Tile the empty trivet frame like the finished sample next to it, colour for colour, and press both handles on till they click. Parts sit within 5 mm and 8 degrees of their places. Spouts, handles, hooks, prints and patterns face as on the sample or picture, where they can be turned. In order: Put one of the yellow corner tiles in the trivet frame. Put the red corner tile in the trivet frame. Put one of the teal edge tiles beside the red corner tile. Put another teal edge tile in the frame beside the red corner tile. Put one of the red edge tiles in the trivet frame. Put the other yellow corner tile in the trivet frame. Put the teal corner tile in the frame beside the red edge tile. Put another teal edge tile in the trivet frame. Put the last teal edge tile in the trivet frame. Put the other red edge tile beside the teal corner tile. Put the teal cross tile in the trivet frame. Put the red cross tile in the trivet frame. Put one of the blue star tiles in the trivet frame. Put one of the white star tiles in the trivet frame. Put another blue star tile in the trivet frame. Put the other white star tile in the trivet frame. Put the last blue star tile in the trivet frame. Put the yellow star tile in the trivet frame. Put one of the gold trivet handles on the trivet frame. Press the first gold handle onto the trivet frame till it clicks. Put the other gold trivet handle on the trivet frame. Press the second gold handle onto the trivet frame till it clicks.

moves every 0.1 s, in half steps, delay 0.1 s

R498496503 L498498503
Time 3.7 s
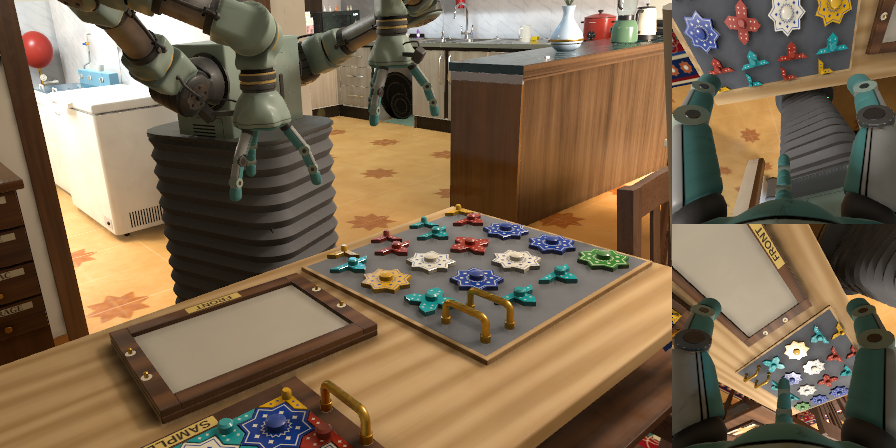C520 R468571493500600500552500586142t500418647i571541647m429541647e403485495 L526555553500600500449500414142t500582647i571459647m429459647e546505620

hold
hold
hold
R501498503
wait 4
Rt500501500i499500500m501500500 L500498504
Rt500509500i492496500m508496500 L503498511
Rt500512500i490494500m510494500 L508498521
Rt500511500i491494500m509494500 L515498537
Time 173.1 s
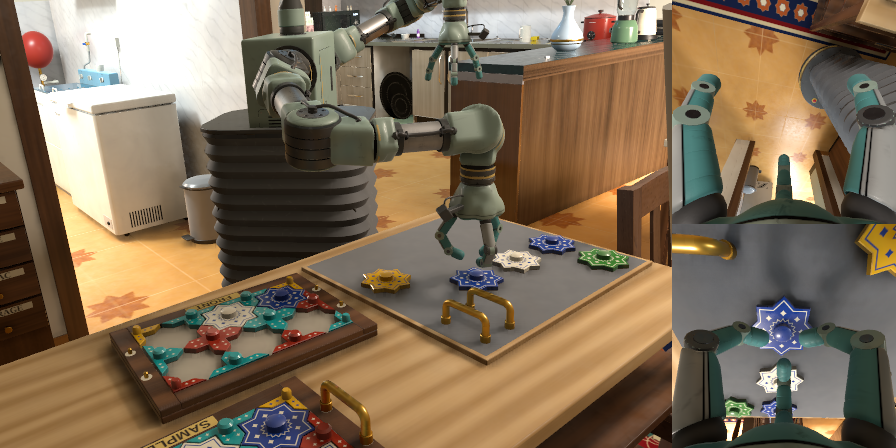C520 R558616501500600500479500598037t500474632i523514632m477513633e488554494 L578555680500600500485500401142t500582647i571459647m429459647e549509744

hold
hold
hold
hold
R498514501
R498530501
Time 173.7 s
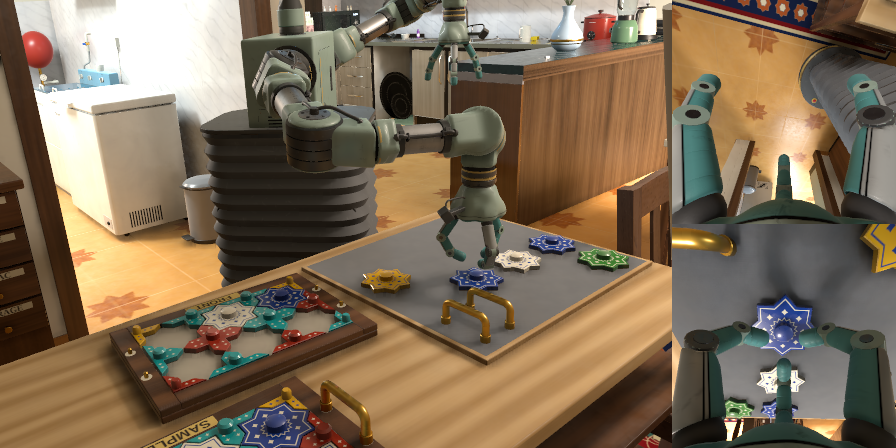C520 R559617501500600500479500598037t500474632i523514632m477513633e488555494 L578555680500600500485500401142t500582647i571459647m429459647e549509744

R498542501
R498544501t500505500i497498500m504498500
R498534501t500506500i492495500
R499524502i496497500m504498500
R499510502t500503500i496497500m504497500
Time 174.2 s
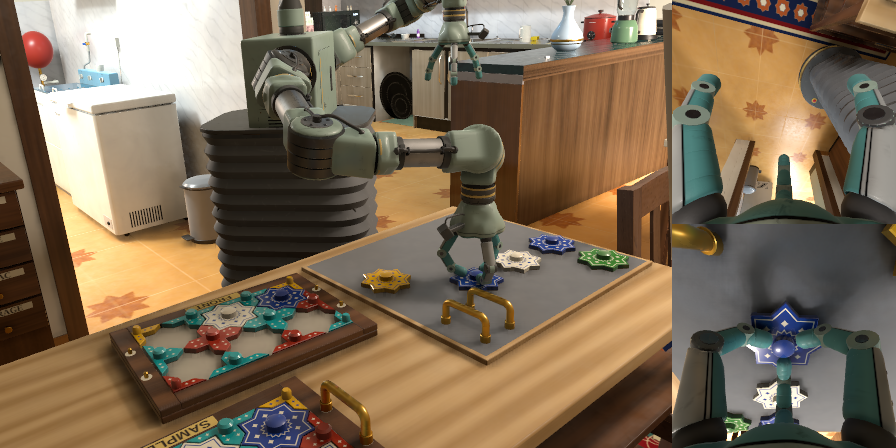C520 R559625501500600500479500598026t500479632i517510632m481511632e488558494 L578555680500600500485500401142t500582647i571459647m429459647e549509744

Rt500502500i497498500m504497500
Rt500502500m501499500
Rt500499500i499500500
Rt500502498i496498497m505498497
Rt500504497i493496495m508495495
Rt500505497i492496495m509495495
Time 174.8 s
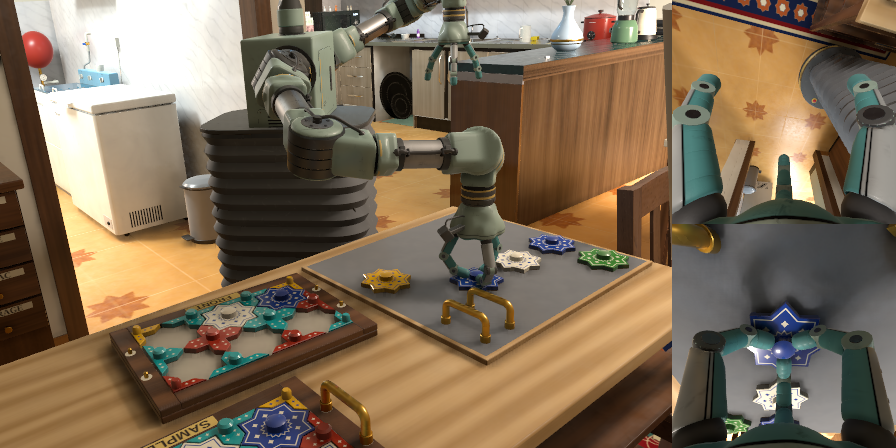C520 R559625501500600500479500598022t500480631i516509631m483510632e489558495 L577555680500600500485500401142t500582647i571459647m429459647e549509744

Rm508495496
R496496501
R496486501
R484466497
R467440490500504500500
R430430477500512500500
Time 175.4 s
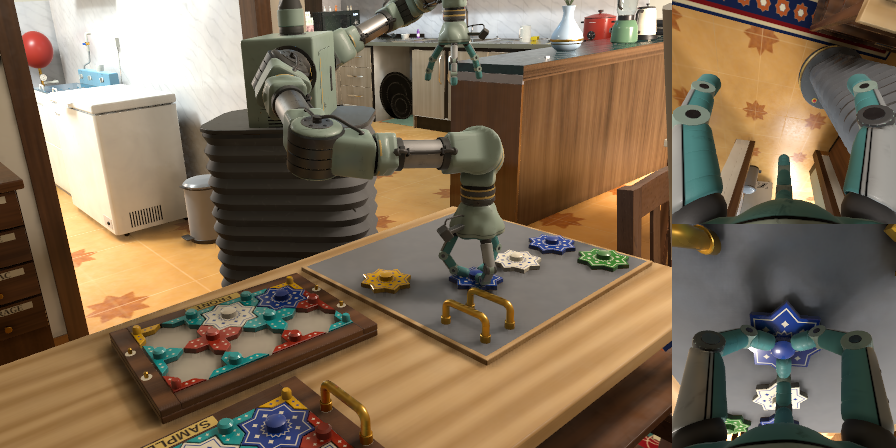C520 R558623501500600500479500598021t500481631i515508631m484509631e487556494 L578555680500600500485500401142t500582647i571459647m429459647e549509744

R382440463500522500500
R345460452500528500500
R325478444500534500500
R319488443500536500500
R316492444500536500500
